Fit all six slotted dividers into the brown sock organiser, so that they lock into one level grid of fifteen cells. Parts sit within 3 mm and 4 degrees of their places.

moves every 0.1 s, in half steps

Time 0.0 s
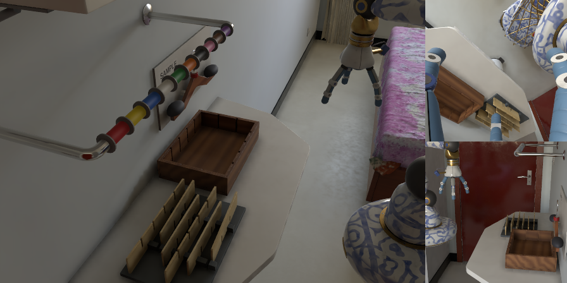C536 R592639493500600500488500401142t500418647i571541647m429541647e646580432

hold
B504496500
B512487500
B523476500
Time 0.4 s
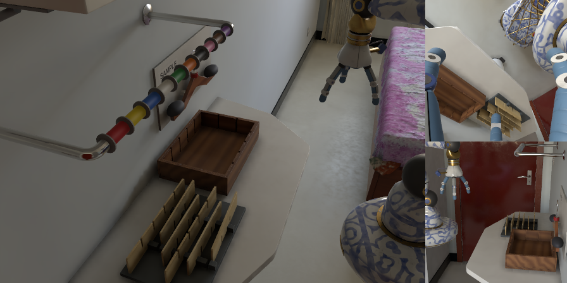C536 R590639496499600500488500401142t500418647i571541647m429541647e644580434

B532467500
B536464500
B534466501
B527473501
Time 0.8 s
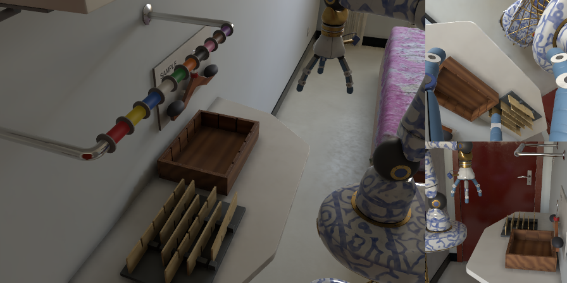C536 R577639513500600499488499401142t500418647i571541647m429541647e632580450

B516483500
hold
hold
hold
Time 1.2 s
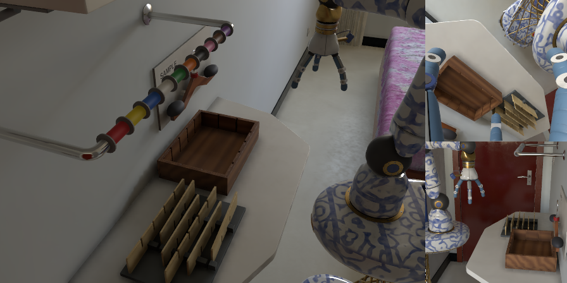C536 R575639516499600500488500401142t500418647i571541647m429541647e628580455

hold
hold
hold
R493504493500504500500t500502500i498499500m502499500
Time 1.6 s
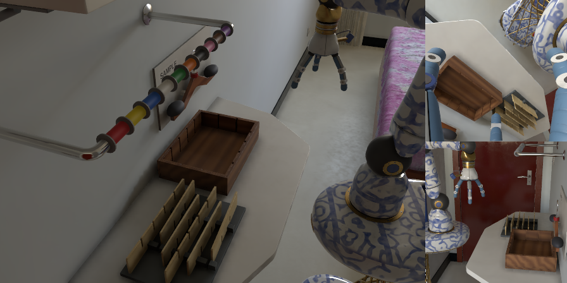C536 R575639516500600500487500401142t500418647i571541647m429541647e629580455

R483512485500510500500t500508500i493496500m507496500
R467522471500518500500t500512500i490494500m510494500
R452530459500526500500t500511500i491495500m509495500
R439540449500532500500t500508500i491495500m509495500
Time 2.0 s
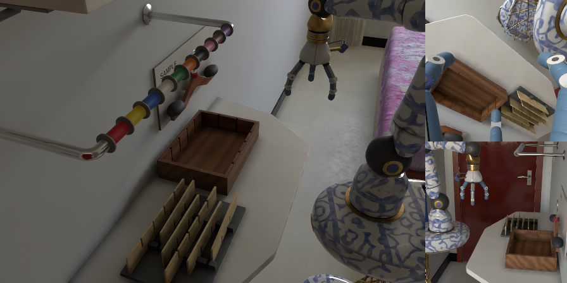C536 R567645509500600500472500404123t500431647i560535647m440535647e627580454

R432546442501536502500t500506500i491495500m509495500
R429546438501538502500t500505500i491495500m509495500
R429546438498538501500t500505500i491495500m509495500
R429548438498538501500t500507500i491495500m509495500
